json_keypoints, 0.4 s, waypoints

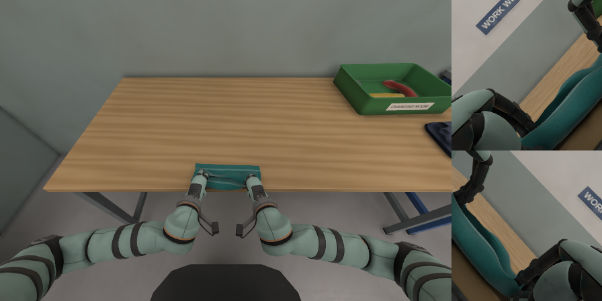R 417 -74 23, 54 8 -84, 83 13 55, 2, tips 12 29 105, 20 43 106, 4 43 107. L 421 70 26, 54 -7 -84, -83 11 -55, 19, tips 13 -23 105, 17 -53 105, 4 -56 105. Base. Head 0 43. Camera 151 0 541, 62 0 -78, 0 -100 0
{"right": {"points": [351.9, -83.9, 124.0, 407.6, -75.5, 17.5, 425.7, -72.7, 29.4], "thumb": [11.8, 28.6, 105.2], "index": [19.7, 42.7, 105.7], "middle": [4.0, 43.3, 106.8]}, "left": {"points": [355.7, 77.8, 126.6, 404.7, 71.9, 15.4, 437.2, 67.6, 36.9], "thumb": [13.0, -22.7, 104.8], "index": [17.2, -53.4, 105.3], "middle": [3.6, -55.6, 104.9]}, "base": [0.0, 0.0, 0.000], "head": [-0.001, 0.752]}

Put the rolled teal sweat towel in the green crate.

{"right": {"points": [351.9, -83.3, 123.7, 408.5, -75.3, 17.7, 425.1, -72.8, 28.7], "thumb": [14.5, 48.5, 98.0], "index": [17.0, 31.7, 100.9], "middle": [4.1, 34.7, 102.5]}, "left": {"points": [351.5, 78.4, 124.0, 408.6, 71.5, 18.2, 425.1, 69.3, 29.1], "thumb": [13.0, -31.2, 104.9], "index": [17.2, -44.9, 105.5], "middle": [3.6, -49.2, 105.9]}, "base": [-0.2, 0.0, 0.000]}
